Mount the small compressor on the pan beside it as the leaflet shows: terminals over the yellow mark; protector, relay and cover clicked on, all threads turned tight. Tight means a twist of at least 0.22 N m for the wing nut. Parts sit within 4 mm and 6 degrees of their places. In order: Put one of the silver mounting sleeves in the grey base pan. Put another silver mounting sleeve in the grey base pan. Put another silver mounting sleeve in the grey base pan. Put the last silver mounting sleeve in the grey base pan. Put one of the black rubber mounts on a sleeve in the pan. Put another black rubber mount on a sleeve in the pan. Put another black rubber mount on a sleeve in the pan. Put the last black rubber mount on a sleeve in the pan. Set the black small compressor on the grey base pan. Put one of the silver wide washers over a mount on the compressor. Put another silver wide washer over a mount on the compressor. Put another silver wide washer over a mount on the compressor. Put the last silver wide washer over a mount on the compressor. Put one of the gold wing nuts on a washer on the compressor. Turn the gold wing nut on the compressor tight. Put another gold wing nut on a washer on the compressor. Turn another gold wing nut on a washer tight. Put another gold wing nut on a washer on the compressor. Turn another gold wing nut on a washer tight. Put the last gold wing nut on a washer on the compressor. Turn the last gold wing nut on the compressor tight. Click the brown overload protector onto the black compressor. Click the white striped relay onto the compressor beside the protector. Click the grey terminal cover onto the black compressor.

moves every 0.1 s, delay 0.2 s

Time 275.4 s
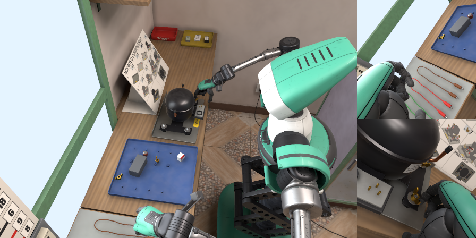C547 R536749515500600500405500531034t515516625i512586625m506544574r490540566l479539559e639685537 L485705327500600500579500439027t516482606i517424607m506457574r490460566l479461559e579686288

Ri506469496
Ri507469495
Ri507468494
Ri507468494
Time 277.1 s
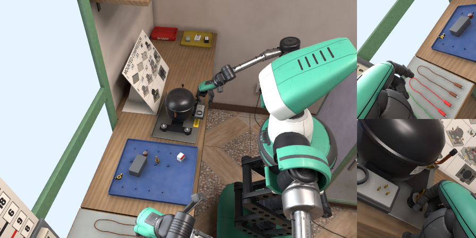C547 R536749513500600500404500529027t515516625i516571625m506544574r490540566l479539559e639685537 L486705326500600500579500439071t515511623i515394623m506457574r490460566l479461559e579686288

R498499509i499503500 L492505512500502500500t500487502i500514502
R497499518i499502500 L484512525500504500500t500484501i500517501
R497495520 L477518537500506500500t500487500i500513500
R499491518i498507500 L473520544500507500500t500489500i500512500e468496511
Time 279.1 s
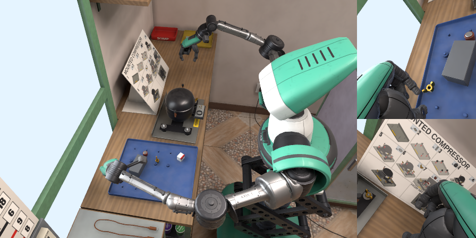C547 R515704546501600499401501513030t515516625i515578625m506544574r490540566l479539559e618686542 L442746396501600500549500413011t515471624i515434625m506457574r490460566l479461559e526695338

hold
hold
hold
R500500500
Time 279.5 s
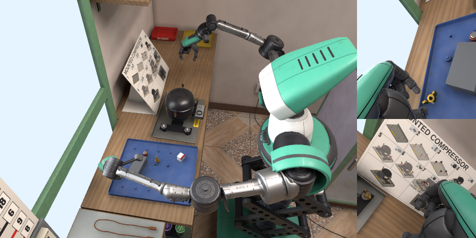C547 R515704546500600500401500513030t515516625i515578625m506544574r490540566l479539559e618686542 L438750402500600501546500411013t515473624i516433625m506457575r490460566l478461560e524697348

L500501500
L502506503
L504513506499500500500
L504518506
L503519504
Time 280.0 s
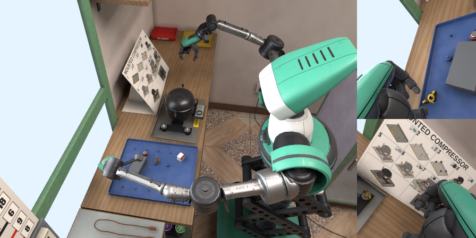C547 R515704546500600500401500513030t515516625i515578625m506544574r490540566l479539559e618686542 L438750402500600500547500411013t515473624i516433625m506457575r490460566l478461560e525697348

L501516502
L500511501500500501500
L500506500
hold
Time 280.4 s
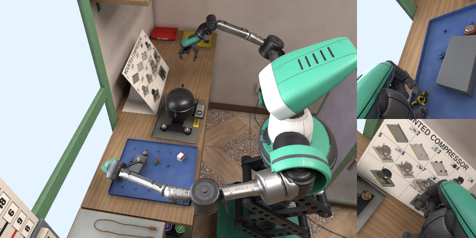C547 R515704546500600500401500513030t515516625i515578625m506544574r490540566l479539559e618686542 L440758404500600500547500411013t515473624i516433625m506457575r490460566l478461560e525700349

hold
Li499500500
hold
L500501499
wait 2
Lt500496500i500504500
hold
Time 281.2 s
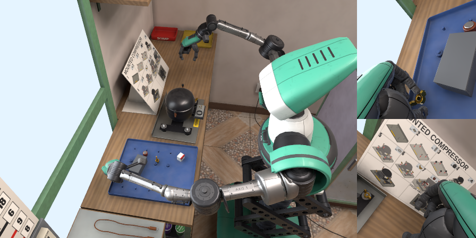C547 R515704546500600500401500513030t515516625i515578625m506544574r490540566l479539559e618686542 L440760404499600500547500411013t515473624i515433625m506457575r490460566l478461560e525701349

hold
Lt500496500i501506500
hold
Lt500497500i501507499
Lt500497500i501509499
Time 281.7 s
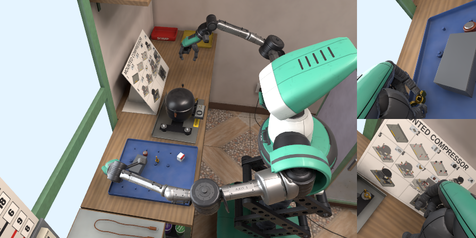C547 R515704546500600500401500513030t515516625i515578625m506544574r490540566l479539559e618686542 L440759404499600500547500411008t515469624i515435626m506457574r490460566l478461560e525701349

Lt500497500
Lt500499500i500504499
Lt500495498i501507497m500500498r500500498l501500498
Lt501492497i502510496m500500497r500500497
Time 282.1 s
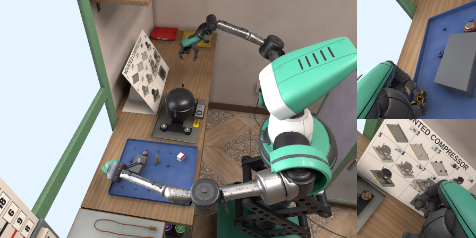C547 R515704546500600500401500513030t515516625i515578625m506544574r490540566l479539559e618686542 L439759404499600500547501412004t515466624i515438627m506457574r490460566l478461560e525701349

Ll501500497
Lm500500497r500500497l501500497
L501501499t500493498i501510497m500500497r500500497
Lm500500497r500500497l500500498
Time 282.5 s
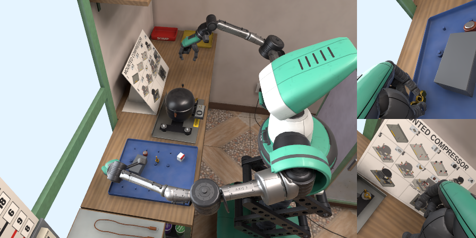C547 R515704546500600500401500513030t515516625i515578625m506544574r490540566l479539559e618686542 L439759404499600500547500412003t515465624i516439625m506457572r490460564l479461558e525701349

Lm500500497r500500497l500500498
hold
Lm500500497r500499497l500499498
hold
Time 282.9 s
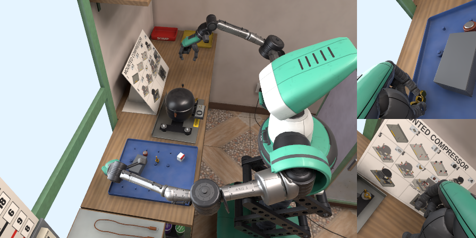C547 R515704546500600500401500513030t515516625i515578625m506544574r490540566l479539559e618686542 L440759404499600500547500412003t515465624i515439625m507456568r490460560l479460554e525701349

L501499500m500500497r500499498l500499498
L502489502e499491497
L505476507m500499497r500499498l500499498
L510464516500501500500
L516462525500502500500
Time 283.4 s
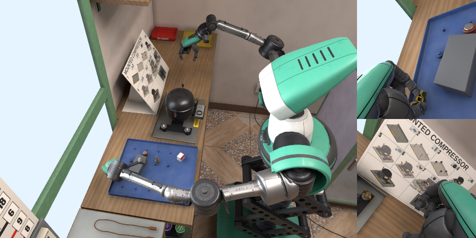C547 R515704546500600500401500513030t515516625i515578625m506544574r490540566l479539559e618686542 L440757404499600500547500412003t515466624i515439625m507456565r490459557l478459552e525700348

L521468534500503500500i501509498r499498499
L524479539
L527490543500502500500e499492504
L528496545501502500500e498493508
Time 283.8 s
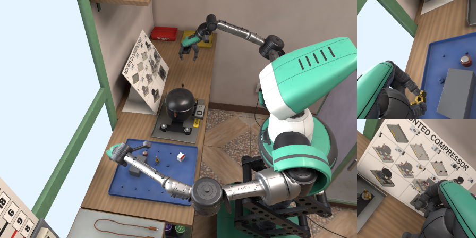C547 R515704546500600500401500513030t515516625i515578625m506544574r490540566l479539559e618685542 L447744415499600499544500410004t515466624i515439626m507455563r490457556l478458551e525694345

L529499545501503499500e498495512
L529500545501503499500e498496515
L529499545500503500500
L529499546
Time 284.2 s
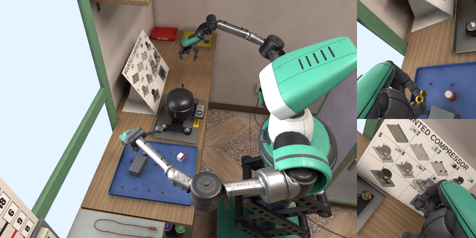C547 R515704546500600500401500513030t515516625i515578625m506544574r490540566l479539559e618685542 L458742432500600500542500409003t515466624i515439626m507455563r490457556l478458551e524691348

L529499545500502500500
L529500545501502500500
L529500545501502501500
L528500544500502501500e501495528
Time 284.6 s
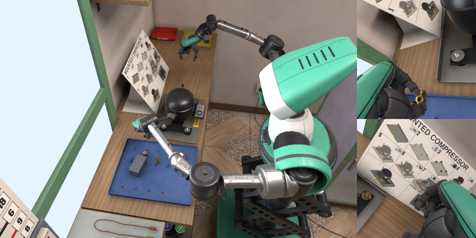C547 R515704546500600500401500513030t515516625i515578625m506544574r490540566l479539559e618685542 L470742451500600499539500408003t515466624i515439626m507455563r490457556l478458551e523690356

L524503537500502500500e501496527
L518507528500502500500
L510508515
hold
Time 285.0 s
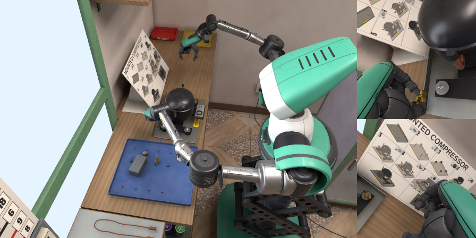C547 R515704546500600500401500513030t515516625i515578625m506544574r490540566l479539559e618685542 L480743467499600499536500407003t515466624i515439626m507455563r490457556l478458551e524689367

L500500500
hold
hold
hold
L510503506501500501500
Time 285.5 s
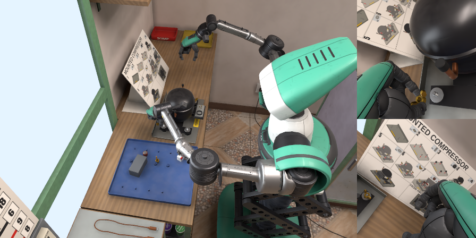C547 R515704546500600500401500513030t515516625i515578625m506544574r490540566l479539559e618685542 L482745469499600500536500407003t515466624i515439626m507455563r490457556l478458551e524689370

L519506510
L517506509501500501500
L506504504
L499503501
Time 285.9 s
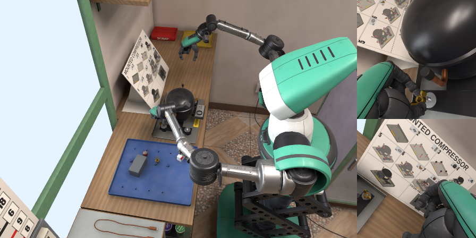C547 R515704546500600500401500513030t515516625i515578625m506544574r490540566l479539559e618685542 L486747472498600500536501407003t515466624i515439626m507455563r490457556l478458551e524690370

L498503500
L499502499
L501501499
L502500500
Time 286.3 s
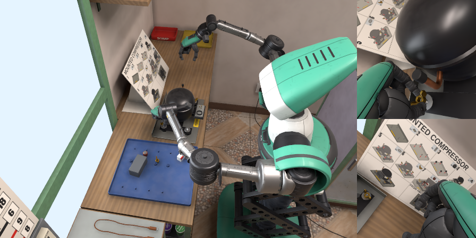C547 R515704546500600500401500513030t515516625i515578625m506544574r490540566l479539559e618685542 L486748473498600501536502407003t515466624i515439626m507455563r490457556l478458551e524690370

L501500501
L499501501
L498502500
L499502500
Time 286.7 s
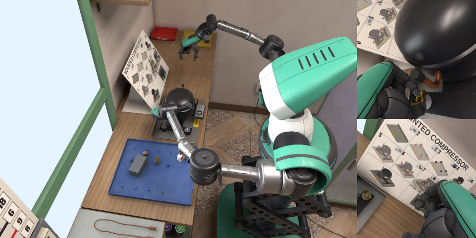C547 R515704546500600500401500513030t515516625i515578625m506544574r490540566l479539559e618685542 L487748473498600501536502407003t515466624i515439626m507455563r490457556l478458551e524690370

L501502499
L502503499
L501503499
L500502500
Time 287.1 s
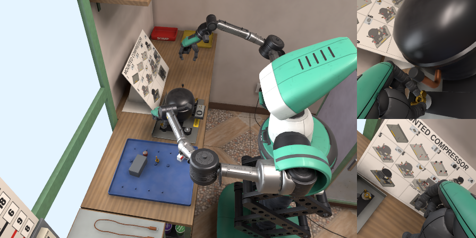C547 R515704546500600500401500513030t515516625i515578625m506544574r490540566l479539559e618685542 L486749473498600501536502407004t515466624i515440626m507455563r490457556l478458551e524691370

hold
hold
L500500500499500499500t500496499i501505499
L500499500499500498500t500501500i500501500
L500498500i500499500
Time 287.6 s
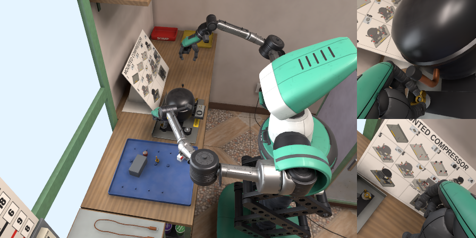C547 R515704546500600500401500513030t515516625i515578625m506544574r490540566l479539559e618685542 L486750473498600501536502407004t515466624i515439626m507455563r490457556l478458551e524691370

Lt500502500i500498500
L500498500t500502500
Lt500503500i499497500
L501497500t500508500i499492499m500501504r500502504l500501503
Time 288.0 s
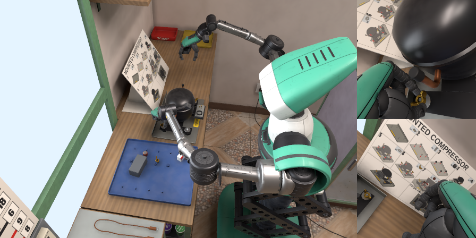C547 R515704546500600500401500513030t515516625i515578625m506544574r490540566l479539559e618685542 L486749473500600500536500407007t515468624i515437626m507455563r490457556l478458551e524691371

L503497499t500514500i500487499
L505497496t500513500i500487499m500501508r500502507l501502506
L507499493i500492500m500501507r500500504
L509499493m500500506r500500504l500500503e499494490
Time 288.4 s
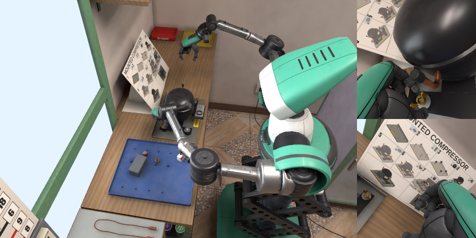C547 R515704546500600500401500513030t515516625i515578625m506544574r490540566l479539559e618685542 L487749472499600500536500407021t515478624i515428625m507456566r490459559l478459553e524691371

L512499494500500499500m500500504l500500502e499493491
L512499494r500500502
L513500492r500500502l501501502
L509500487l501500501
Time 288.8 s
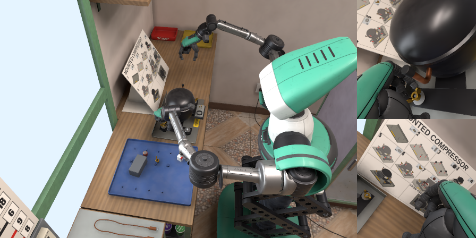C547 R515704546500600500401500513030t515516625i515578625m506544574r490540566l479539559e618685542 L491748470500600500536500407029t515484624i515422625m507457574r490459564l478460558e524689367

L506500483i501503500r500501501l501500501
L497500481i501504500r500501501
L491500483i501506500
L484500489
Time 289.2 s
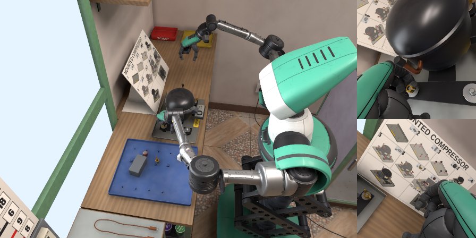C547 R515704546500600500401500513030t515516625i515578625m506544574r490540566l479539559e618685542 L494748466500600500536500407031t515484624i515418625m507457574r490459565l479461559e523688361

L480500495i500506499
L481500504
L484500510
L490500516i498498500
